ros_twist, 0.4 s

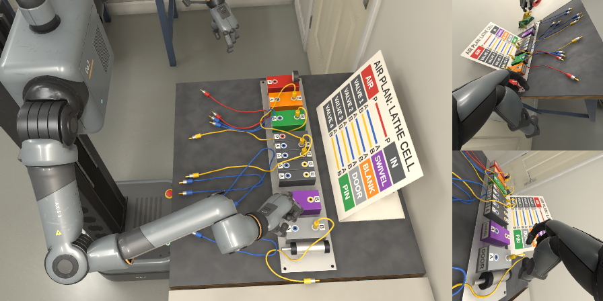R 587 -326 150, 57 -4 -82, 49 82 30, 17, tips 17 23 107, 26 69 109, 6 44 75, -13 41 66. L 439 354 124, 1 1 -100, -57 82 0, 39, tips 17 -8 116, 27 -84 117, 6 -44 75, -13 -40 66. Base. Camera 452 -737 1137, -2 54 -84, 100 -4 -5

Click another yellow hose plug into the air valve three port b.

right_twist: {linear: {x: 0.018, y: -0.050, z: -0.009}, angular: {x: 0.36, y: 0.06, z: -0.60}}
right_gripper: {position: 0.013}
right_thumb: {thumb_x: 0.001, thumb_y: 0.004, thumb_z: 0.002}
right_index: {index_x: -0.002, index_y: -0.006, index_z: 0.001}
right_middle: {middle_x: 0.000, middle_y: 0.000, middle_z: 0.000}
right_ring: {ring_x: 0.000, ring_y: 0.000, ring_z: 0.000}
left_twist: {linear: {x: 0.000, y: 0.000, z: 0.000}, angular: {x: 0.00, y: 0.00, z: 0.00}}
left_gripper: {position: 0.040}
left_thumb: {thumb_x: 0.000, thumb_y: 0.000, thumb_z: 0.000}
left_index: {index_x: 0.000, index_y: 0.000, index_z: 0.000}
left_middle: {middle_x: 0.000, middle_y: 0.000, middle_z: 0.000}
left_ring: {ring_x: 0.000, ring_y: 0.000, ring_z: 0.000}
cmd_vel: {linear: {x: 0.000, y: 0.000}, angular: {z: 0.000}}
